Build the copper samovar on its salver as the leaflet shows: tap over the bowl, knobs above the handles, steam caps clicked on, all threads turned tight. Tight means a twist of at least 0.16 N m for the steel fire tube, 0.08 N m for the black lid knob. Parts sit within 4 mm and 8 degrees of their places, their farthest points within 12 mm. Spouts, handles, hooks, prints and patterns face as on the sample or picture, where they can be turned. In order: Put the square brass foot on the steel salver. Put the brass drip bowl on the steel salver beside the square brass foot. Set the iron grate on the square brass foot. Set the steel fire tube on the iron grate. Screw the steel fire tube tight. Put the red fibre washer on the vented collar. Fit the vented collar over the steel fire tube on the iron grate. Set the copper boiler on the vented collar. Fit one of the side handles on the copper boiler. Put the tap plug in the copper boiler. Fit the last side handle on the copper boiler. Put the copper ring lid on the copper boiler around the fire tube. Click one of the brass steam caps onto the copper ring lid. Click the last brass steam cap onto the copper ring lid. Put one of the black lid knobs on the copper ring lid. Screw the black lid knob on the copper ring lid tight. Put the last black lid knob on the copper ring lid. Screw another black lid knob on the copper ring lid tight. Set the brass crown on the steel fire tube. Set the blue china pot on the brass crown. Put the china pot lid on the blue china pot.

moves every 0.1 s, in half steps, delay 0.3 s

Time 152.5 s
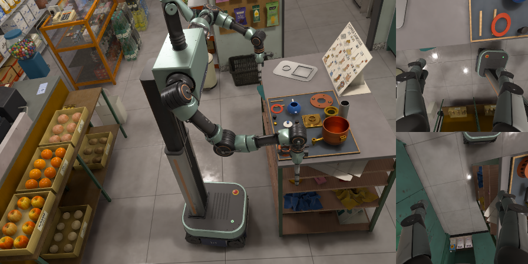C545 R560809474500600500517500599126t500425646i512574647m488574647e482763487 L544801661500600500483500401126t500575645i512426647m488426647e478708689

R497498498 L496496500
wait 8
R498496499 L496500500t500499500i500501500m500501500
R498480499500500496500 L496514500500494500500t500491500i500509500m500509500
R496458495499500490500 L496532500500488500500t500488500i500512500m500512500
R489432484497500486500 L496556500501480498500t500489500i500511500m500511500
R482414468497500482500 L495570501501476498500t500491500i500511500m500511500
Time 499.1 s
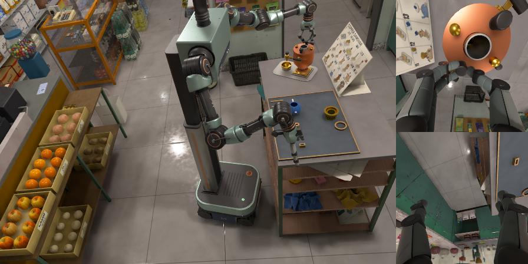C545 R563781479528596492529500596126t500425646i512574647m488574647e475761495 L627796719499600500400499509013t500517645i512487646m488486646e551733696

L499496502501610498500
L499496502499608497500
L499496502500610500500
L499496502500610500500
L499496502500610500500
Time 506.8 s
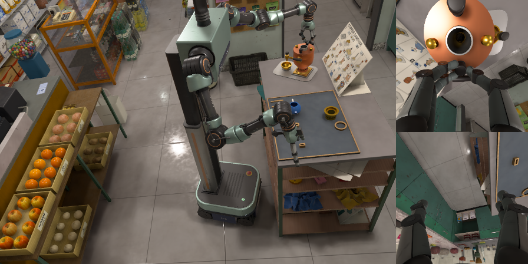C545 R563781479528596492529500596126t500425646i512574647m488574647e475761495 L627796719500600500433500574013t500515646i512486646m488486646e551734696

L497498498500532500500
L497498498500532500500
L496496500500532500500
L496496500501532498500
L496496500501532498500
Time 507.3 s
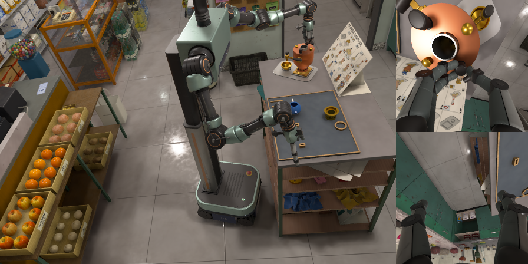C545 R563781479528596492529500596126t500425646i512574647m488574647e475761495 L627796719499600500478500597013t500515646i512485646m488485647e551733696

L497496498500532500500
L497496498500532500500
L497496498500532500500
L497496501500532500500
L497496501500532500500
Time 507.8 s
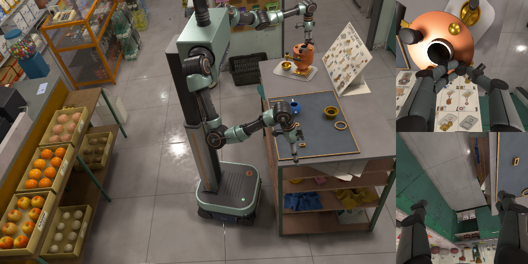C545 R563781479528596492529500596126t500425646i512574647m488574647e475761495 L627796719500600500507500600013t500515646i512485646m488485647e551734696

L497496498501534498500
L497496498501534498500
L496496500500532500500
L496496500500532500500
L496498500500532500500t500483493i500512495
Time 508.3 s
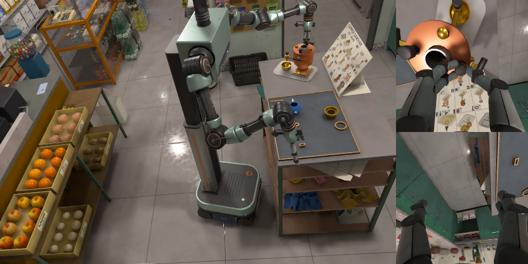C545 R563781479528596492529500596126t500425646i512574647m488574647e475761495 L628796719500600500536500593013t500515646i512485646m488485647e551734696

L496498500500532500500t500481491i500514494m500515494
L496496500500530500500t500479490i500515493m500517493
L496496500500524500500t500478490i500516494
L496496500501516498500
L496496500500498500500
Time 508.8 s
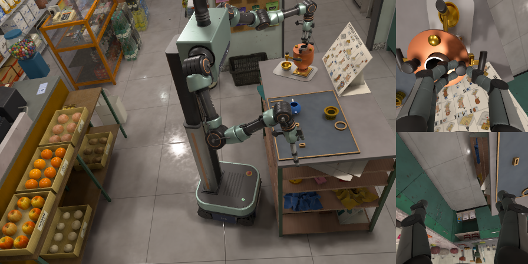C545 R563781479528596492529500596126t500425646i512574647m488574647e475760495 L628796719500600500562500579013t500515646i512485646m488485647e551733696

hold
hold
hold
hold
L496496500500508500500
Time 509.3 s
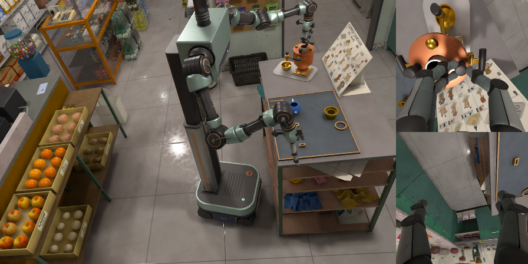C545 R563781479528596492529500596126t500425646i512574647m488574647e475760495 L628796719500600500568500573013t500515646i512485646m488485647e551733696

L496496500500514500500
L496496500501512498500
hold
hold
L496496500500500500500
hold
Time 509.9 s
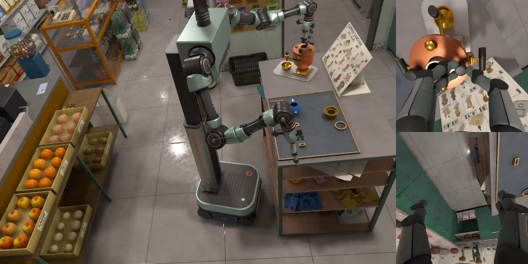C545 R563781479528596492529500596126t500425646i512574647m488574647e475760495 L628796719500600500573500569013t500515646i512485646m488486647e551733696

hold
Lt500489496i500509497m500509497
Lt500500501i500501500m500501500
Lt500501500i500499500m500499500
L496496500t500502500i500497500m500497500
L496496500t500503499i500496500m500496500
Lt500507499i500493500m500493500
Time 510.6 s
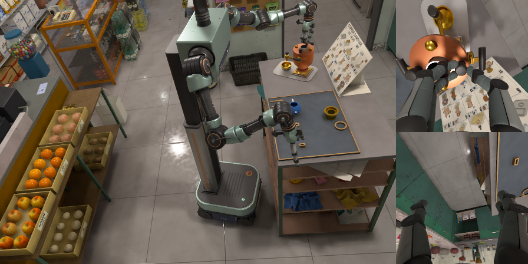C545 R563781479528596492529500596126t500425646i512574647m488574647e475760495 L628796719500600500573500569015t500517647i512485647m488485647e551733696

Lm500493499
Lm500496500
Lt500501500m500499500
hold
hold
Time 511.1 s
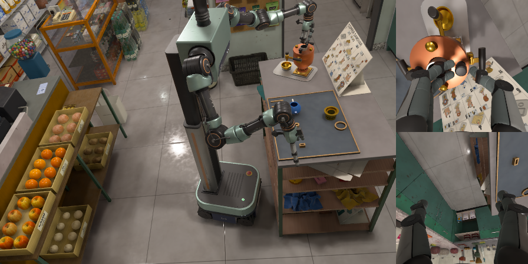C545 R563781479528596492529500596126t500425646i512574647m488574647e475761495 L627796719500600500573500568029t500524646i512478647m488477647e551733696

L498498496
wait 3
L497480498t500508500i500492500m500492500
L498462496500498500500t500516500i500484500m500483500
L503460483501490498500t500524500i500477500m500476500
L506470466499482497500t500527500i500473500m500473500
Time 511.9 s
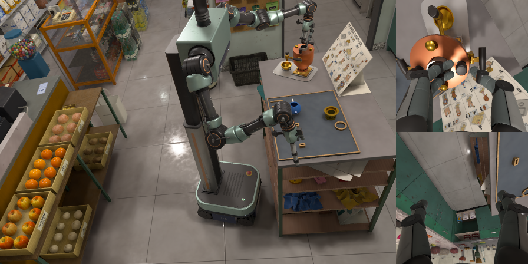C545 R563781479528596492529500596126t500425646i512574647m488574647e475761495 L628796719500600500573500568030t500524646i512477647m488477647e551733696

L510486457499480497500m500480499
L510496460499482497500i500488499m500488499
L506500475501488498500
L499498490
hold
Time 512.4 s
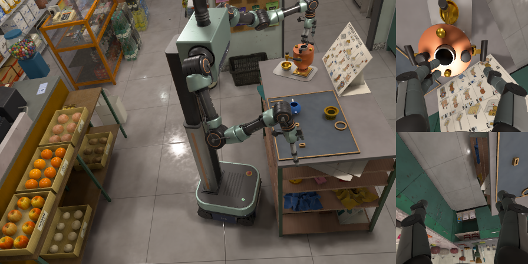C545 R563781479528596492529500596126t500425646i512574647m488574647e475761495 L630789713502600500565499576088t500553646i512448648m488448647e551734696

hold
hold
hold
hold
L497498501
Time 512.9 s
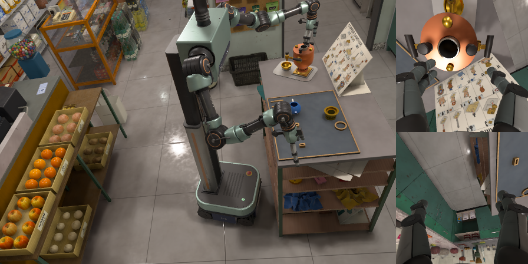C545 R563781479528596492529500596126t500425646i512574647m488574647e475761495 L631789710502600501561498579096t500557646i512444647m488444647e551735694

hold
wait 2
B501496497
B504484490
B508468480
B511455472
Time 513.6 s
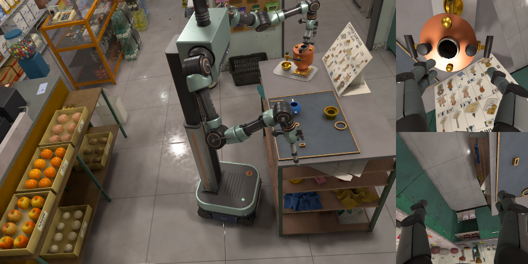C545 R563781479528596492529500596126t500425646i512574647m488574647e475761495 L631789710502600501561498579096t500557646i512444647m488444647e551735694

B512449468
B511451469
B509459474
B505476484
hold
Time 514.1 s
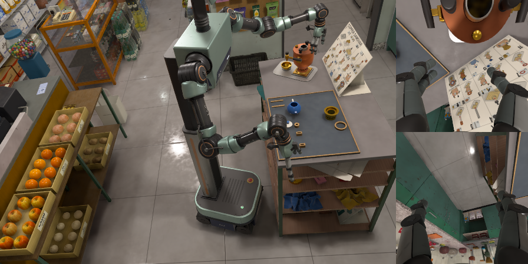C545 R553781455527596490536500593126t500425646i512574647m488574647e466760477 L638789680502600500567498574097t500557646i512444647m488444647e557735670

hold
hold
hold
hold
hold
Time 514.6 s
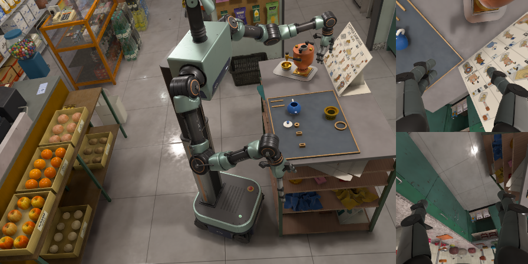C545 R543781438527596489540499591126t500425646i512574647m488574647e459761466 L640789659502600501571498570097t500557646i512444647m488444647e559735654

hold
hold
hold
hold
L497508486498494499500
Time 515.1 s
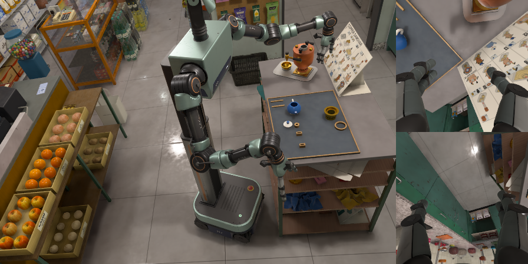C545 R543782438527596489541500591126t500425646i512574647m488574647e459760466 L640789658502600501571498570097t500557646i512444647m488444647e559735653

L493516461499486497500
L488528434500478496500
L489536418501470494500
L486546407500464493500
L486552403498462492500
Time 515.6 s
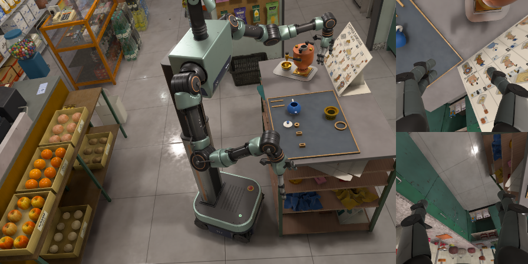C545 R544781439527596488540500591126t500425646i512574647m488574647e459761466 L640791656503600500567498574097t500557646i512444647m488444647e558737653

L486554400496462491500
L488554397496460491500
L487554398496460491500
L488554397496462491500
L486556396496460491500
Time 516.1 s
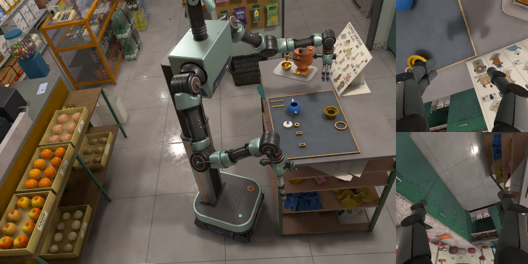C545 R544781439527596488540500591126t500425646i512574647m488574647e459761466 L638804632509600501541495591097t500557646i512444647m488444647e553749642

L486558400494460491500
L488558408494462491500
L489556421494466491500
L492542444495476492500
L493530465498484496500
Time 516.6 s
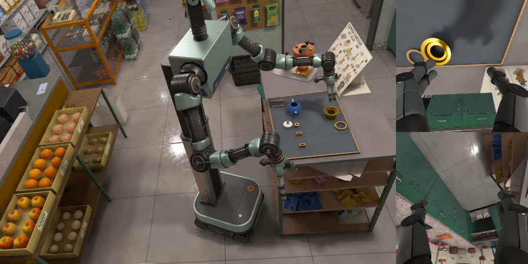C545 R544781439527596488540500591126t500425646i512574647m488574647e459761466 L636819605516599503506496600097t500557646i512444647m488444647e549757624

L496516484499490497500
L499506495498496499500
hold
L498498503
hold
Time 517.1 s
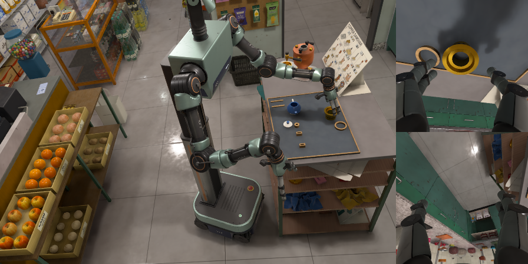C545 R544781439527596488540500591126t500425646i512574647m488574647e459761466 L635830591521598504485500599097t500557646i512444647m488444647e547758613

hold
L498516499
L498532496
L498536496
L497530501
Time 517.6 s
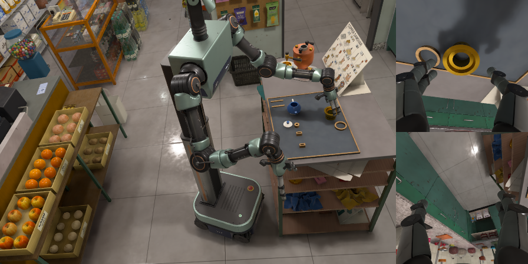C545 R544781439527596488540500591126t500425646i512574647m488574647e459761466 L635830591520598503485500599097t500557646i512444647m488444647e547758613

L496518502
L497504501
hold
hold
Lt500495500i500504500m500504500
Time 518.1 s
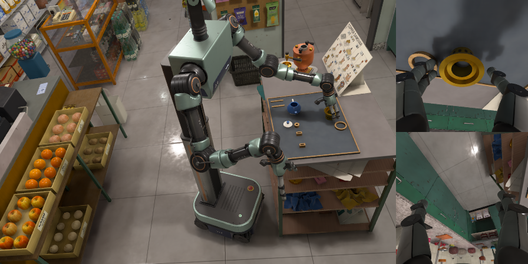C545 R544781439527596488540500591126t500425646i512574647m488574647e459761466 L634838591520598503485500599097t500557646i512444647m488444647e549757611

Lt500494500i500505500m500505500
Li500505500m500505500
Li500505500m500505500
Li500505500m500505500
Li500505500m500505500
Lt500498500i500505500m500505500
Lt500497500i500505500m500505500
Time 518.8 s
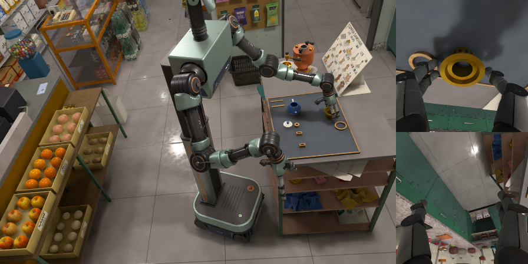C545 R544781439527596488540500591126t500425646i512574647m488574647e459761466 L635838591520598503485500599086t500552646i512449647m488449646e549756611

Lt500496500i500505500m500505500
Lt500496500i500505500m500505500
Lt500496500i500505500m500505500
Lt500497500i500505500m500505500
Lt500501500i500501500m500501500
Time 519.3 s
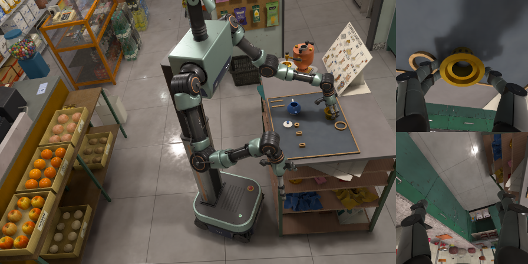C545 R544781439527596488540500591126t500425646i512574647m488574647e459761466 L634838591520598503485500599076t500549646i512456646m488456646e549757611

Lt500496500i500503500m500503500
Lt500491500i500506500m500506500
Lt500487499i500508499m500508499
Lt500489499m500509499
Lt500488499i500510499m500510499
Lm500511499
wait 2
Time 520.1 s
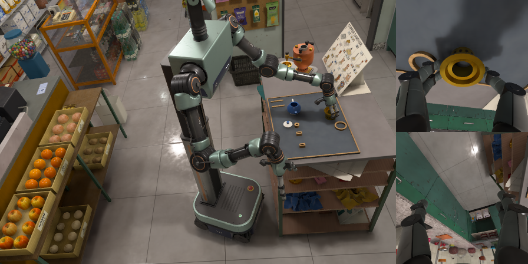C545 R544781439527596488540500591126t500425646i512574647m488574647e459761466 L634838591520598503485500599069t500545646i512460647m488459646e549757611

L498480503
L498458508500496500500
L495438527499484502500
L492426551498472503500
L493426577498464503500
L494430599498458503500
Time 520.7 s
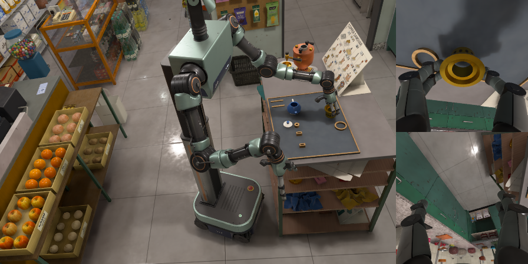C545 R544781439527596488540500591126t500425646i512574647m488574647e459761466 L634833592520598503483500598069t500545646i512460647m488459647e548758612

L491438611497456505500
L492440614497456505500
L492444614500458504500
L492446614500458504500
L491446611501458503500
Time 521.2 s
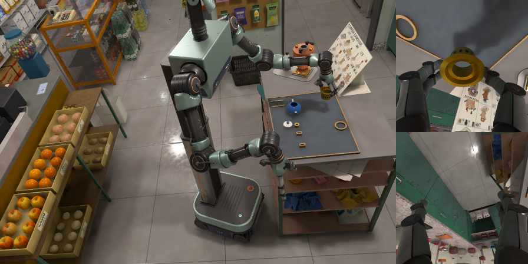C545 R544781439527596488540500591126t500425646i512574647m488574647e459760466 L633817612516598507453501588069t500545646i512460647m488459647e546759629

L491442616501456503500
L491444611501458503500
L492444614502456501500
L491448611502458501500
L492446614504458500500
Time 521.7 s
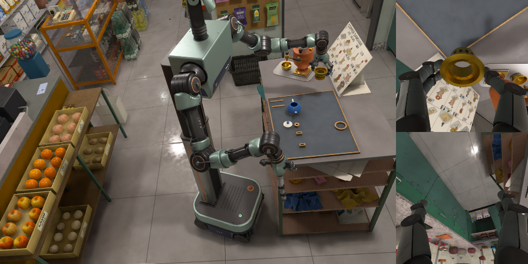C545 R544781439527596488540500591126t500425646i512574647m488574647e459760466 L630801645508599512420500560069t500545646i512460647m488459647e547750651

L492446614504458500500
L490450613504456500500
L486454616505456499500
L483462616505456499500
L477482610505454499500
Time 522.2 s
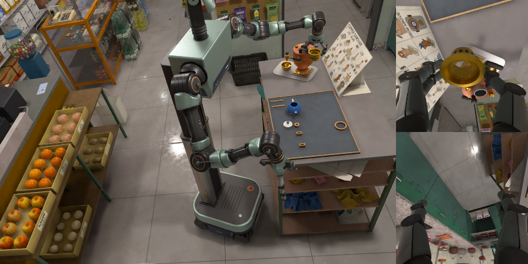C545 R544781439527596488540500591126t500425646i512574647m488574647e459760466 L628788675502599516403498525069t500545646i512460647m488459647e547736668

L473502598507456497500
L475514569504466498500
L480516544504476498500
L487510518503488499500
L491504506503496499500
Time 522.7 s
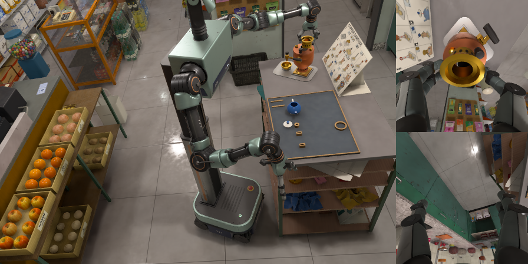C545 R544781439527596488540500591126t500425646i512574647m488574647e459761466 L623784704496598520401499485069t500545646i512460647m488459647e547725676

hold
hold
hold
hold
hold
L496494495
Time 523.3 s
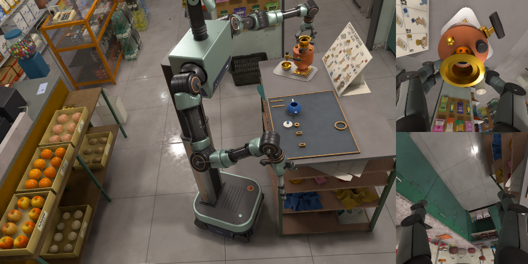C545 R544781439527596488540500591126t500425646i512574647m488574647e459761466 L621786708495598521403500477069t500545646i512460647m488459647e547725676

hold
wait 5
L496506500498500499500
L495514501
L495518501
L496516500
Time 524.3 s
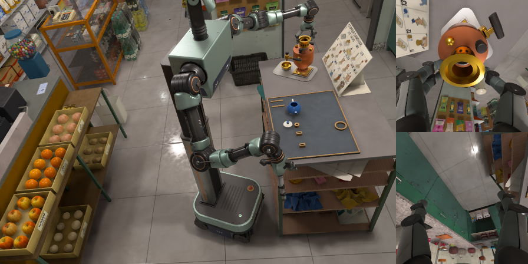C545 R544781439527596488540500591126t500425646i512574647m488574647e459761466 L621786708495598521403500477069t500545646i512460647m488459647e546725676

L497514498
L496510500
L496504500
L497500498
hold
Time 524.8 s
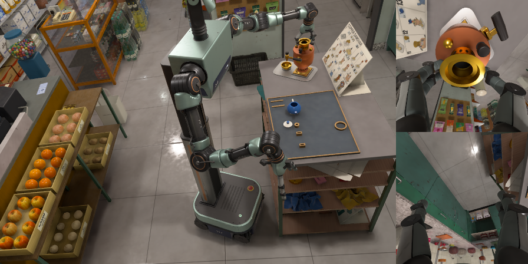C545 R544781439527596488540500591126t500425646i512574647m488574647e459761466 L621791708495598520403500477069t500545646i512460647m488459647e547727675

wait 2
Lt500494500i500505500m500505500
L496496500t500500501i500500501m500500501
Lt500502500i500498500m500498500
Lt500503500i500497500m500497500
Lt500503499i500496499m500496499
Lt500507500i500491500m500492500
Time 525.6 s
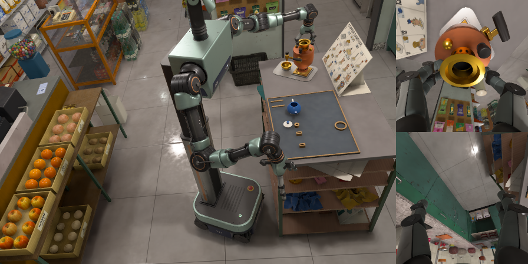C545 R544781439527596488540500591126t500425646i512574647m488574647e459761466 L621792708495598520403500477071t500546646i512459647m488458647e547727675

L497496498t500505500
Lt500502500i500494500
L497494498t500501500i500496500m500497500
L496478500t500506500i500492500m500492500
L495458497498500499500
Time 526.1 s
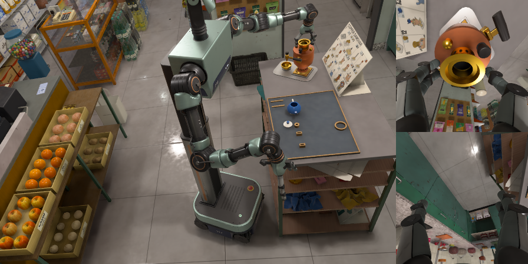C545 R544781439527596488540500591126t500425646i512574647m488574647e459761466 L621792708495598520403500477086t500553646i512450647m488450647e547727675

L492448483498504499500
L483452462497508501500
L472476431495512501500
L463502407493516500500
L456526391492518502500
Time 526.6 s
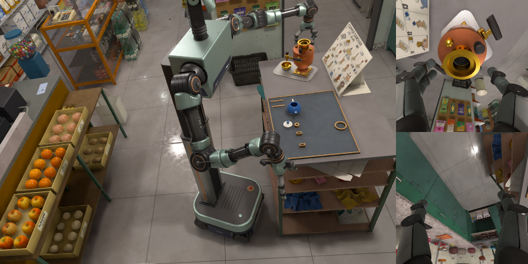C545 R544781439527596488540500591126t500425646i512574647m488574647e459761466 L620784706496598520402500479099t500558646i512443647m488443647e545724678

L454538388492516502500
L455546389492516502500
L457548394490516501500
L457550394490516501500
L457550394493516500500
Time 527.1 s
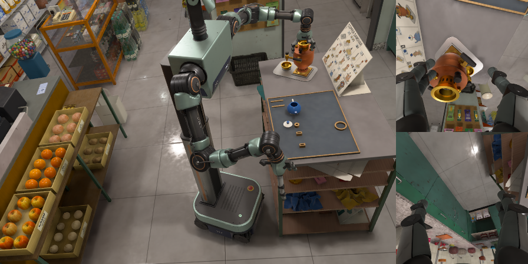C545 R544781439527596488540500591126t500425646i512574647m488574647e459761466 L611789680497599515400498493099t500559646i512442647m488442647e536717687

L457550394493516500500
L457550394493516500500
L458548395493516500500
L458550395493516500500
L458552395494516499500
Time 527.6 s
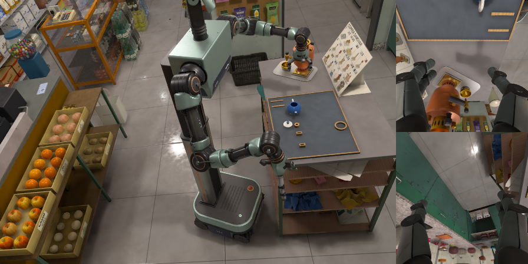C545 R544781439527596488540500591126t500425646i512574647m488574647e459761466 L600803652498600509400497508099t500559646i512442647m488442647e531733682

L460554396494516499500
L461556399494518499500
L464552413494516499500
L471544436494512499500
L480532460
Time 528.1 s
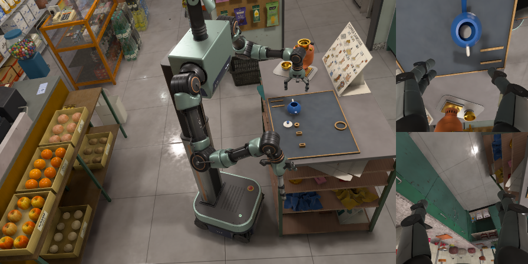C545 R544781439527596488540500591126t500425646i512574647m488574647e459761466 L591817624499600503403499523099t500559646i512442647m488442647e522758662

L490518482498504499500
L497508493
hold
hold
hold
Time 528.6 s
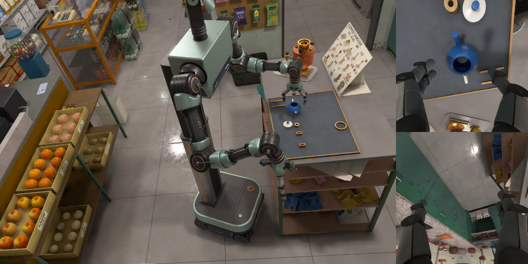C545 R544781439527596488540500591126t500425646i512574647m488574647e459761466 L586826611500600500405500531099t500559646i512442647m488442647e514768646

L497498501
hold
L498500503
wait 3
L499514502
L498530503502498501500
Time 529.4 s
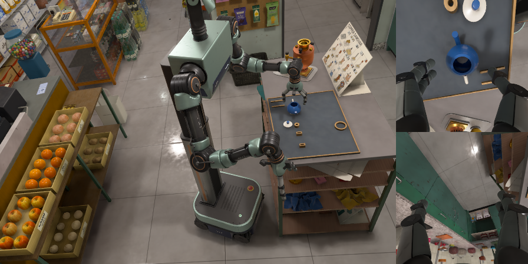C545 R544781439527596488540500591126t500425646i512574647m488574647e459761466 L586826611500600500405500531099t500559646i512442647m488442647e514768646

L498544503
L499548502
L500544500
L498532499
L497518501
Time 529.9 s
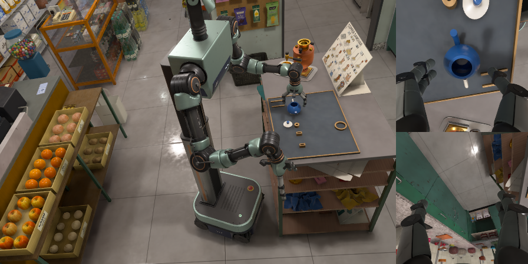C545 R544781439527596488540500591126t500425646i512574647m488574647e459761466 L586832611500600500405499530099t500559646i512442647m488442647e513769644

hold
hold
hold
hold
hold
